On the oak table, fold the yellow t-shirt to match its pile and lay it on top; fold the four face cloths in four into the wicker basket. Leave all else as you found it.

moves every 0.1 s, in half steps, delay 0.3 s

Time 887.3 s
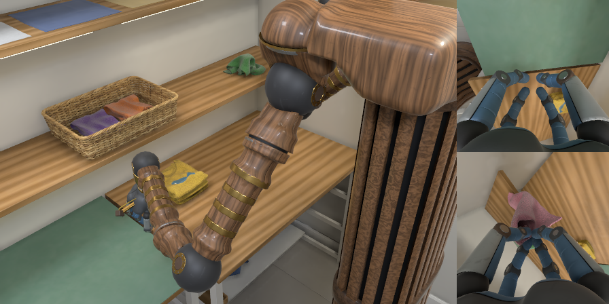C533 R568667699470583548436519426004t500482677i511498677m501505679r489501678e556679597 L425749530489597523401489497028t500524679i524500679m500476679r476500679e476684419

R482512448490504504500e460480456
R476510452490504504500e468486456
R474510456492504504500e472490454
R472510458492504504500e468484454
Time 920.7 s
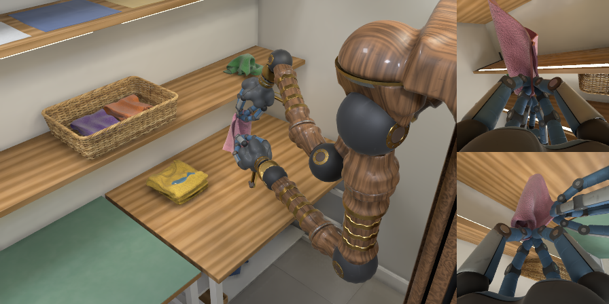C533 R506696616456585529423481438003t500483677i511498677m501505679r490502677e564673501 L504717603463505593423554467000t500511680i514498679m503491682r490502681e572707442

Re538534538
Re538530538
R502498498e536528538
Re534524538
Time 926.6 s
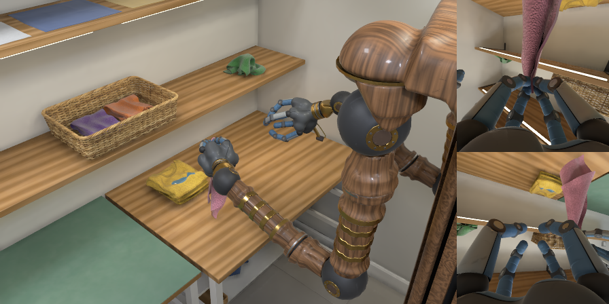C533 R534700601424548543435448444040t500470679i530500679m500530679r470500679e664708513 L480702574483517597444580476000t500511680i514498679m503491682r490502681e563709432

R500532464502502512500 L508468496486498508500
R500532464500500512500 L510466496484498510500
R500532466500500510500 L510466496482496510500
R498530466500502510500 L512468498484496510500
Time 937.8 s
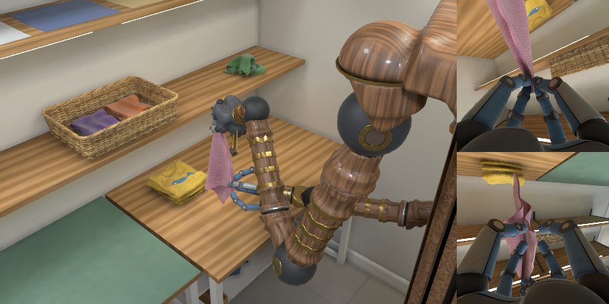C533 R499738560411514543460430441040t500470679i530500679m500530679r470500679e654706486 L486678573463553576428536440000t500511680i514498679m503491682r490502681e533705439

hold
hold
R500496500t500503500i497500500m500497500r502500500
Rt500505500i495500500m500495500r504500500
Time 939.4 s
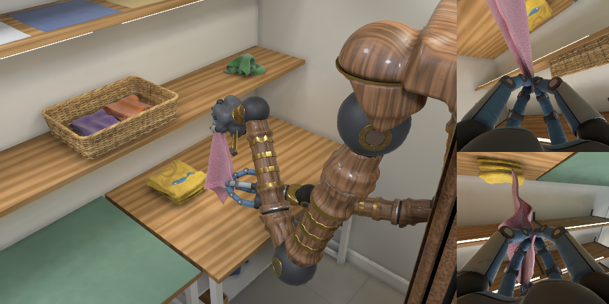C533 R495738562411514543460430441009t500486680i516501680m500515680r483499680e651707489 L486678573463553577428536440000t500511680i514498679m503491682r490502681e533705439

Ri497498498r508501498
Rt500516491i478498487m499478487r520501488
Rt500528482i462498473m499461473r535501474
Rt500535474i452498460m498451459r545502461
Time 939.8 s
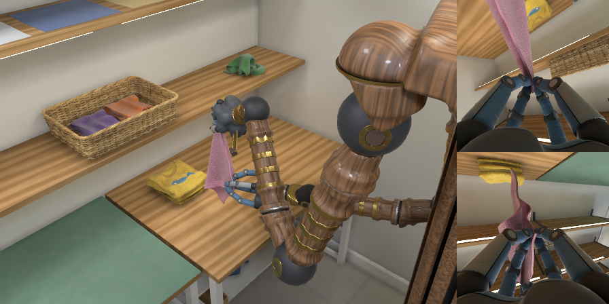C533 R495738562411514543460430441008t500487681i515502681m501515682r485499681e651707489 L486678573463553577428536440000t500511680i514498679m503491682r490502681e534705439

Rt500533475i454496461r543503463
Rm499453460r542503463
hold
hold
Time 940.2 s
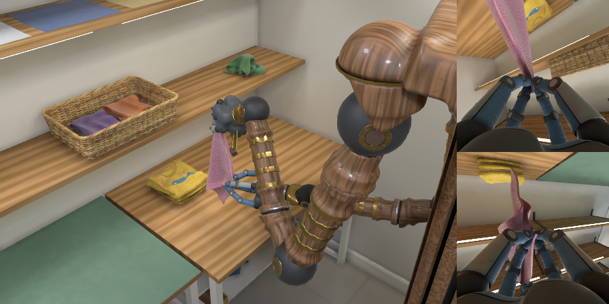C533 R495738562411514543460430441002t500490679i511504680m501512680r489497679e651707489 L486678573463553577428536440000t500511680i514498679m503491682r490502681e534705439

hold
hold
hold
hold
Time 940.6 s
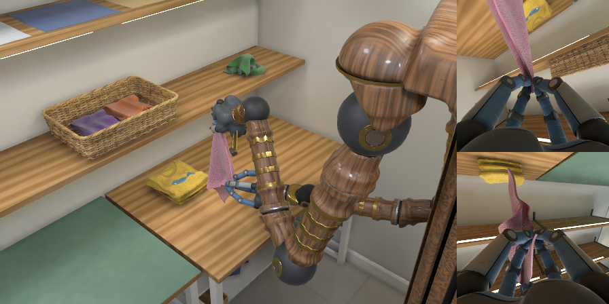C533 R495738562411514543460430441003t500490679i511504680m501512680r489497679e651707489 L486678573463553577428536440000t500511680i514498679m503491682r490502681e534705439

hold
hold
hold
hold
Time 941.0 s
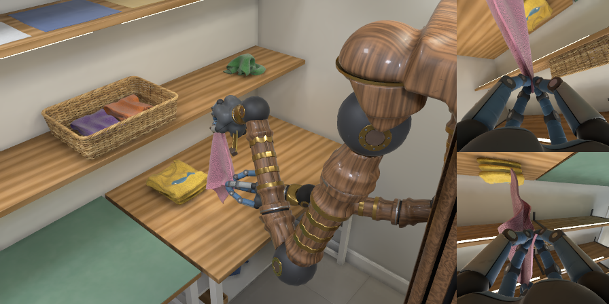C533 R495738562411514543460430441003t500490679i511504680m501512680r489497679e651707489 L486678573463553577428536440000t500511680i514498679m503491682r490502681e534705439

hold
hold
hold
hold
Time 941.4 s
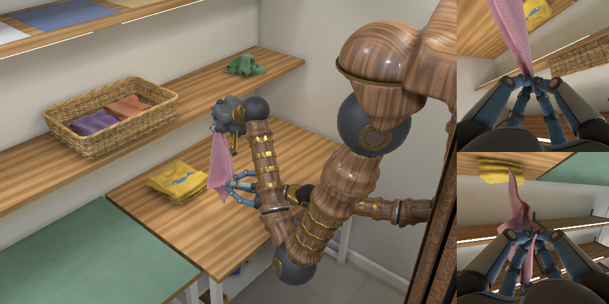C533 R495738562411514543460430441003t500490679i511504680m501512680r489497679e651707489 L486678573463553577428536440000t500511680i514498679m503491682r490502681e534705439

hold
hold
hold
hold
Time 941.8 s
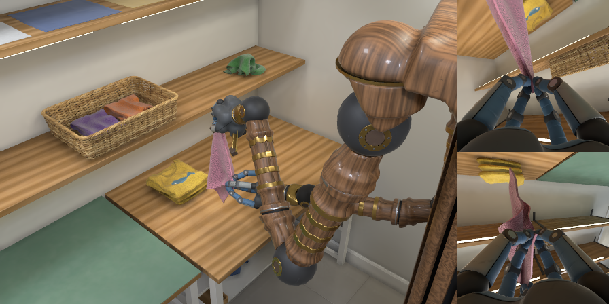C533 R495738562411514543460430441003t500490679i511504680m501512680r489497679e651707489 L486678573463553577428536440000t500511680i514498679m503491682r490502681e534705439

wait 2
R508498502500500496500 L502500496502498494500
R514496506500500492500 L502502494504494488500
R518492510500500490500 L502504494504494486500
R520492512500500490500 L502504494504494486500
R520490512500498490500 L500506492506492484500
R520492510500498488500 L500506492506492482500
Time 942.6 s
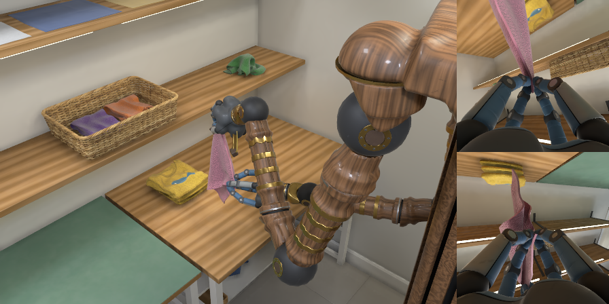C533 R496738562411517543458431441003t500490679i511504680m501512680r489497679e652707490 L486678572464553577431540439000t500511680i514498679m503491682r490502681e534705439

R520490512500498488500 L500506490506492482500
R522490512502500488500 L498506490506492480500
R522490512502498486500 L498508490506492478500
R522490512502498484500 L498508488506490478500
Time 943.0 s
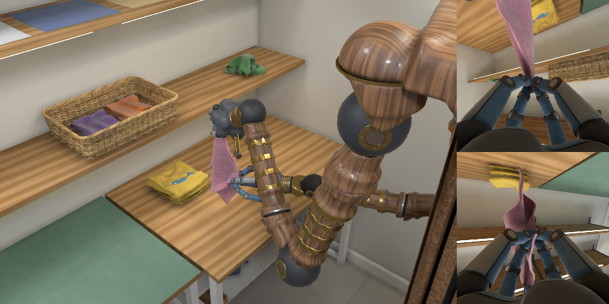C533 R500737565413524542453435440002t500490679i511504680m501512680r489497679e657708494 L486680571466554577440551438000t500511680i514498679m503491682r490502681e536705439

R522490512502498484500 L500510488506490478500
R526490514502498486500 L500510486506490478500
R526490512502496486500 L500510484506488476500
R524488512504496484500 L500510484506488476500
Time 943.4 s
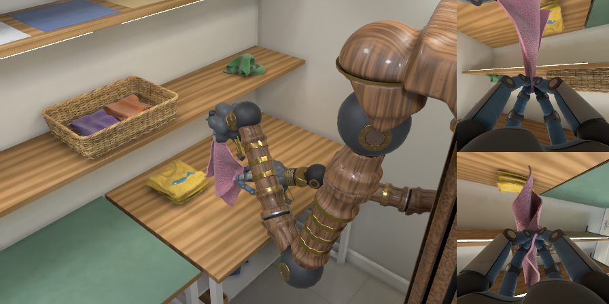C533 R505735568415533541447441439002t500490679i511504680m501512680r489497679e660708496 L485682569470556577454562437000t500511680i514498679m503491682r490502681e538706438

R524488510506496484500 L500512482506488476500
R522488508506494484500 L500514480506488474500
R522490508506494482500 L502514480506488474500
R522488508508494482500 L500514478506488474500
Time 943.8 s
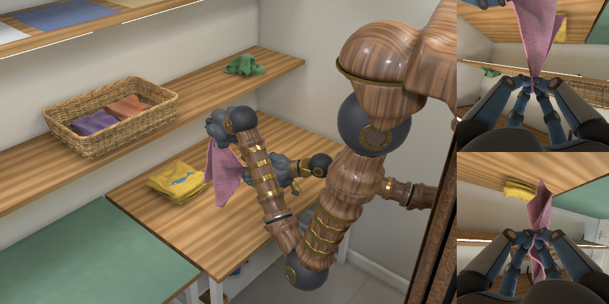C533 R510733571418542540443449436002t500490679i511504680m501512680r489497679e662707498 L485685566474557578471572437000t500511680i514498679m503491682r490502681e541707437

R522488508508494482500 L502516476506488472500
R520488504510494482500 L502518472504486472500
R518488502512492480500 L502518470504486472500
R518488502512492480500 L504520470504486472500
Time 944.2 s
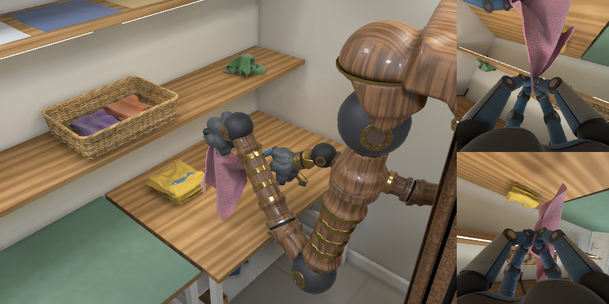C533 R515731573423550539440460431002t500490679i511504679m500512680r489497679e663707499 L485688561478559578492579439000t500511680i514498679m503491682r490502681e545708435

R518486502512492480500 L502522468504486472500
R518488498512492480500 L504522468502486472500
R516490496514492480500 L506522466502484472500
R516490496514492480500 L508522466502484472500
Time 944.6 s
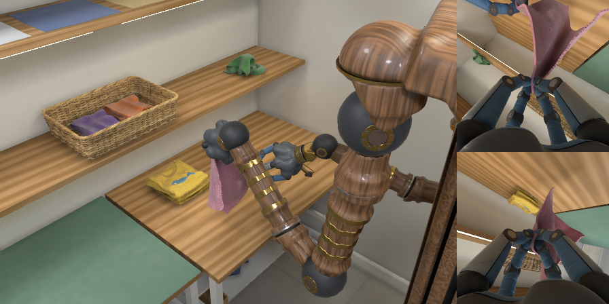C533 R520729574428558539439475425002t500490679i511504679m500512680r489497679e662708500 L485693555483560578516580442000t500511680i514498679m503491682r490502681e551709433

R518488494512490480500 L508522466502486474500
R518488492512490480500 L508524464500486474500
R516490492512490480500 L510524464500486472500
R516490492512490482500 L510522466500486472500
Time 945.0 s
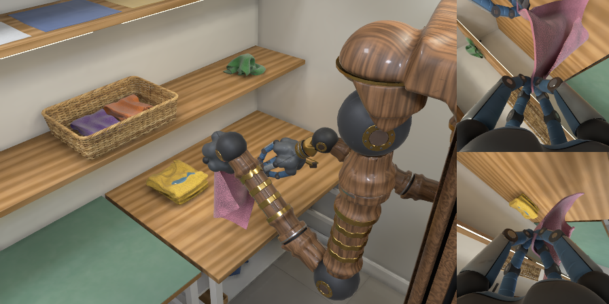C533 R523727573435564540442492419002t500490679i511504679m500512680r489497679e660708502 L486698548487562578540575447000t500510680i514498679m503491682r490502681e559709431

R518490490510490482500 L510522466500486472500
R518492488508488482500 L514522468500488474500
R518492488508488484500 L514522468500488474500
R520492488508490484500 L516520470500488474500
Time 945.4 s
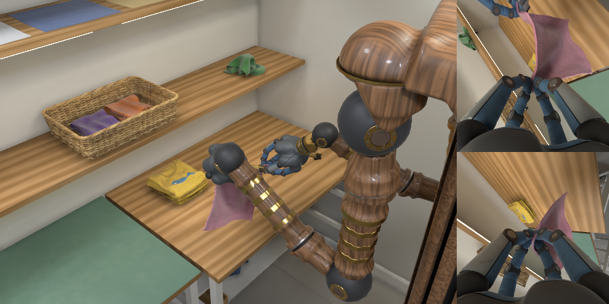C533 R527725572442570542448508415002t500490679i511504679m500512680r489497679e659708503 L488704541491564577560565453000t500510680i514498679m502491682r490502681e566709430

R520494488506490484500 L516520470498488474500e526498506
R520494488504488484500 L516518472498488476500
R520494486504488484500 L516518474496490476500
R520494486504490484500 L518518476496490476500
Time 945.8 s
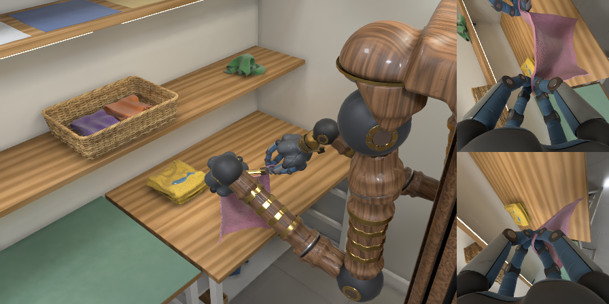C533 R531724569447574541457519412002t500490679i511504679m500512680r489497679e659708504 L491709534497564576576551460000t500510680i514498679m502491682r490502681e572709430

R520496486502490486500 L516516476496490476500
R520496486502488486500 L516516476496490478500
R520496486502490486500 L516514476496492478500
R518496488502490486500 L518514478496492478500
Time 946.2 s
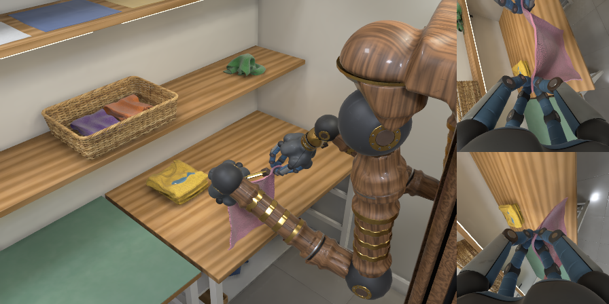C533 R536723567453579540468527409002t500490679i510504679m500512680r489497679e658708504 L495713528503566575587535466000t500510680i514498679m502491682r490502681e577708431

R516496488502490488500 L516514480496492480500
R516496488500490490500 L516514482496492482500
R518496488500490490500 L514512482496494482500
R518496488500492488500 L514510482496494482500
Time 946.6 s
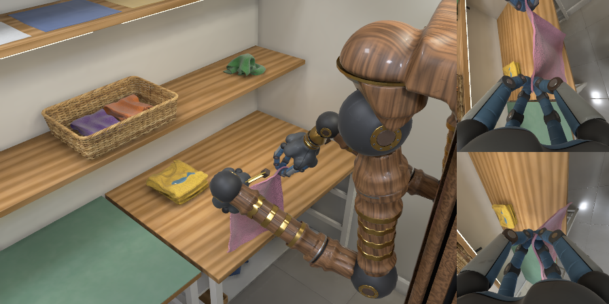C533 R540723564458583537478531407002t500490679i510504679m499512680r489497679e658709505 L498717523509567574594519471000t500510680i514498679m502491682r490502681e580708431

R514496490500492490500 L514510484496494484500
R512496490500492492500 L514510486496494486500
R514498490500492492500 L512510486496496486500
R512496492500494492500 L510508488498496488500
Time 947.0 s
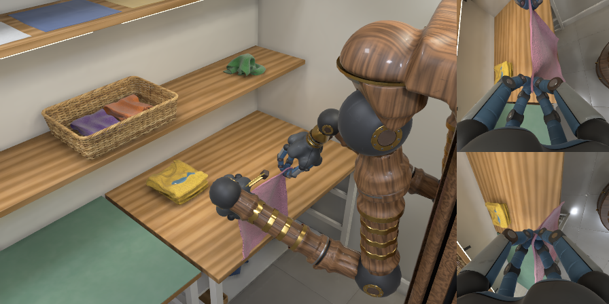C533 R544722561462586535488532406002t500490679i510504679m499512680r489497679e657709505 L501720519514567572597505476000t500510680i514498679m502491682r490502681e582707432

R508498496500496494500 L506504492498498492500
hold
L502498498500500500500
hold
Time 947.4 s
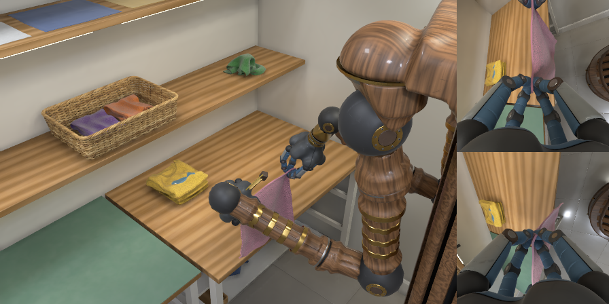C533 R546722559466588533495533406002t500490679i510504679m499512680r489497679e657709505 L504722517518568571598494480000t500510680i514498679m502491682r490502681e584707432

hold
hold
R502498498
hold
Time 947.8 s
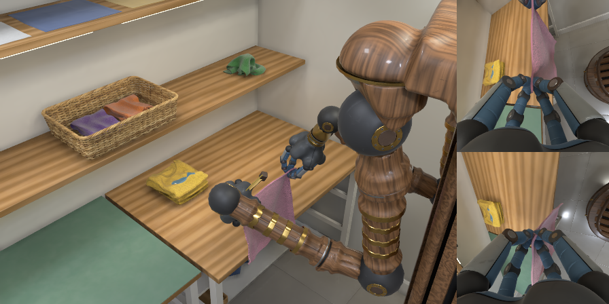C533 R546722559466588532496533406002t500490679i510504679m499512680r489497679e656709506 L504722516519568571598493480000t500510680i514498679m502491682r490502681e584707432

R502500498 L500502498
R502510498 L502510498
R502520498 L502518498
R504524498 L502522498498500498500
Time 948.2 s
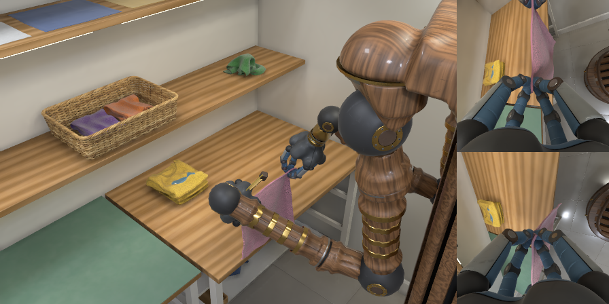C533 R546722559466588532496533406002t500490679i510504679m499512680r489497679e656709506 L504722516519568571598493480000t500510680i514498679m502491682r490502681e584707432

R504524500500500498500 L502526498
R502528500498500498500 L500528498
R500530502 L498528500498498498500
R498530502498500498500 L496530502
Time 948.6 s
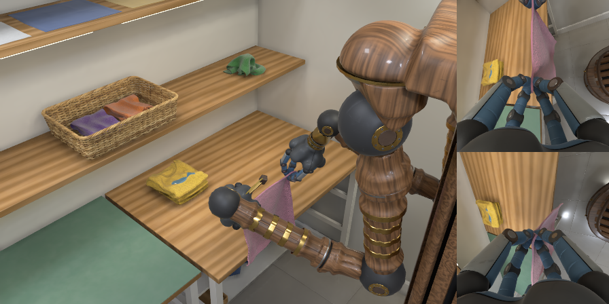C533 R547726559466588532496533406002t500490679i510504679m499512680r489497679e658708505 L504726516520568571598492480000t500510680i514498679m502491682r490502681e585707432

R496530504 L496530504498500498500
R492528508498500498500 L492530506
R488528512 L486528510498500498500e484504506
R482526516498500498500 L482526516
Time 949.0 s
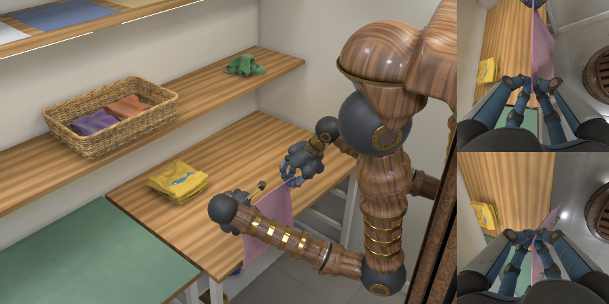C533 R546732560468589531496532405002t500490679i510504679m499512680r489497679e659708504 L504733517520568570598491481000t500510680i514498679m502491682r490502681e585707432

R480526520498500498500 L480526520496498498500
R476524524498498498500 L476524522
R474522526498498498500 L474522524498500498500
R472518526498500498500 L472520526498500498500
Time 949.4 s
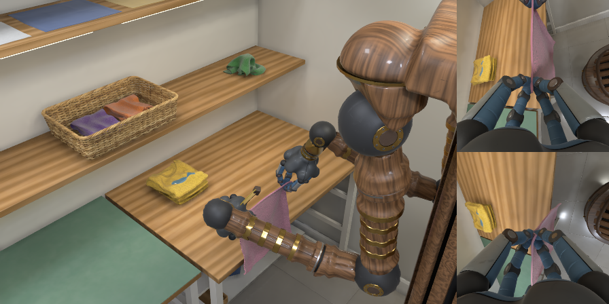C533 R543739563469590530496530405002t500490679i510504679m499512680r489497679e657709506 L501739519522569569597489481000t500510680i514498679m502491682r490502681e581707432

R472518526496500496500 L470518526498500498500
R470518528 L472518528498500496500
R470518530498500498500 L472518528498498496500
R472520528498500498500 L470518526496498498500
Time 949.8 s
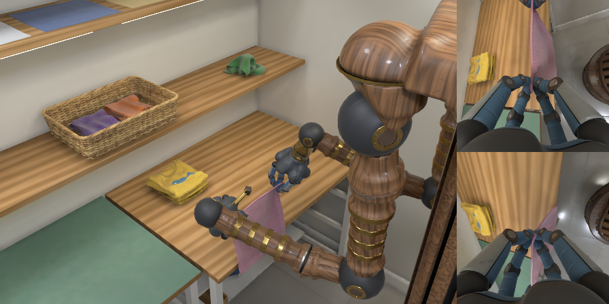C533 R537744568471592528497529404002t500490679i510504679m499512680r489497679e649709509 L495745525523570567597487481000t500510680i514498679m502491682r490502681e571709431

R472518528496500498500 L472518528498500498500
R474520528496500496500 L472520528498500498500
R474522528 L472522526498498498500
R474524526498500498500 L474524524498498498500
